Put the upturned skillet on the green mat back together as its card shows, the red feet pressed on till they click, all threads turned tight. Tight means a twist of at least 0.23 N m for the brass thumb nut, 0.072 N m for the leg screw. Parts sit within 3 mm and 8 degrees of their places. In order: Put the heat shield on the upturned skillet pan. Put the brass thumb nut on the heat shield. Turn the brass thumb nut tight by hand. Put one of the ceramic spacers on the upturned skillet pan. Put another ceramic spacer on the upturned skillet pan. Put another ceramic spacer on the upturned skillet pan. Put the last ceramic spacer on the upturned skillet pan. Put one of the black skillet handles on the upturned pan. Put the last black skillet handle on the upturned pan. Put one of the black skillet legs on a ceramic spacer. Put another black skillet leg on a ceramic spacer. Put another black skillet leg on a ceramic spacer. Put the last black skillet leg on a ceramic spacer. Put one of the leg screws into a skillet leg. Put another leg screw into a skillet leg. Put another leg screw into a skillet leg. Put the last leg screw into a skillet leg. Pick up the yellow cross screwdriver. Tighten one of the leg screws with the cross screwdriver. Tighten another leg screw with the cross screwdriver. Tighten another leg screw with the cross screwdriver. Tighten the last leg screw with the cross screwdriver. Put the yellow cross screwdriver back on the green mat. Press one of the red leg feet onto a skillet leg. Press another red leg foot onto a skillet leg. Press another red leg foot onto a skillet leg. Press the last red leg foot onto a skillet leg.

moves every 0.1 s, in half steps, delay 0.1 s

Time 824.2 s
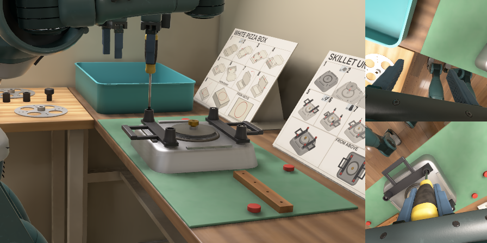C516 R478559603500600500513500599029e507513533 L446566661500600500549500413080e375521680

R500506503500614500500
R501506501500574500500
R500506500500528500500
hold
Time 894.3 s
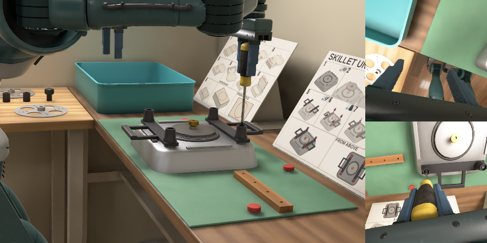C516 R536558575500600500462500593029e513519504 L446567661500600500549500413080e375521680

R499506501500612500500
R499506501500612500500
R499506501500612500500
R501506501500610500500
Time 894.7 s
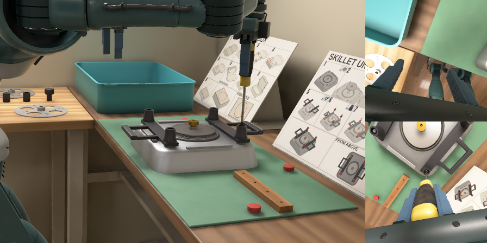C516 R536558575501600500542500591029e513519504 L446566661500600500549500413080e375521680

R501506501500610500500
R501506501500610500500
R500504500500604500500e500496500
R500498500501566501500
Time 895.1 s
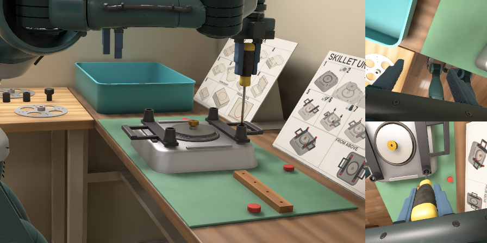C516 R536558576501600500595499533029e513520505 L446566661500600500549500413080e375521680

R500490500501518501500
R500490500500456500500
R500496500500406500500
R500500497500384500500
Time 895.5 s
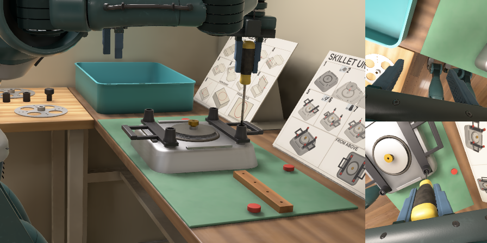C516 R536557576500600500598500519029e513518505 L447566661500600500549500413080e375521680

R500500497500380500500
R500500497500382500500
R500500500500382500500
R501500499500380500500
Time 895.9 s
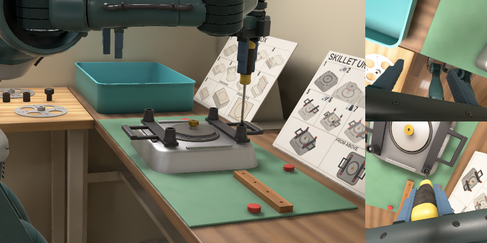C516 R536557575500600500549500587029e513518504 L446566661500600500549500413080e375521680

R501500499500380500500
R501500499500380500500
R501500501501380499500
R501500501501380499500
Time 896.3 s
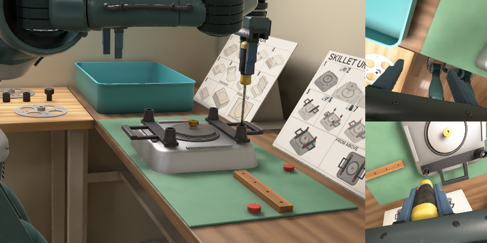C516 R536557575500600500463500593029e513519504 L446567661500600500549500413080e375521680

R500498500500380500500
R500498500500380500500
R501498501500380500500
R501500501500380500500
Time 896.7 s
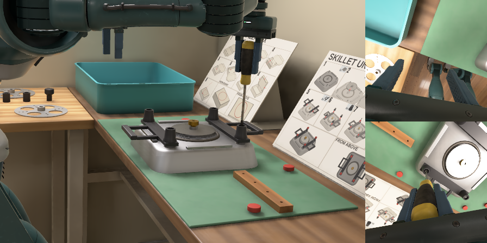C516 R536557575500600500404500529029e513519504 L446567661500600500549500413080e375521680

R501500501500380500500
R500500500500380500500
R500500500500380500500
R499502501500380500500
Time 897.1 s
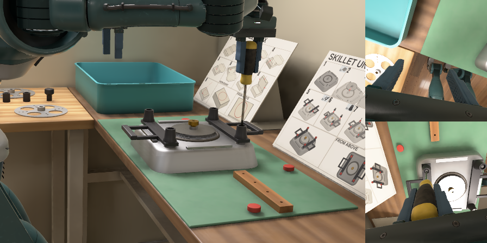C516 R536557575500600500417501444029e513519505 L446567661500600500549500413080e375521680

R500502503500380500500
R499500501500380500500
R500502500500386500500
R500506500500430500500
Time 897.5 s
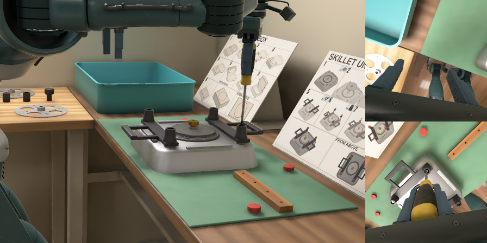C516 R536558576500600501492501400029e513519505 L446567661500600500549500413080e375521680

R500510500500482500500
R500508500500544500500
R500508500500584500500e500496497
R500506500501566501500
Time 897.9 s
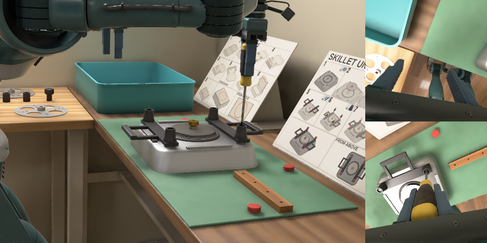C516 R536558576501600500509500400029e513519505 L446566661500600500549500413080e375521680

R500506500501528501500
hold
hold
R500506500500544500500
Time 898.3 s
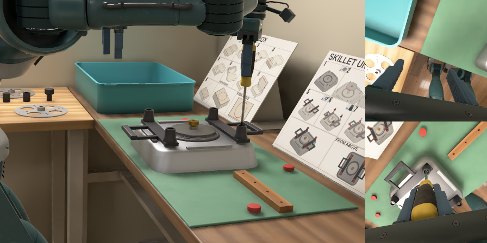C516 R536558575501600501480501402029e513518504 L446567661500600500549500413080e375521680

R500506500500590500500
R500506500500608500500
R500506500500610500500
R500506500501612501500
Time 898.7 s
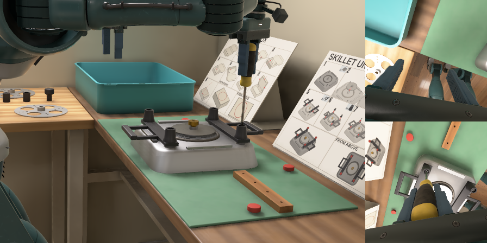C516 R536559575501600500434501425029e513518505 L446567661500600500549500413080e375521680

R501506499501612501500
R500506500500612500500
R500506500500612500500
R500506500500610500500
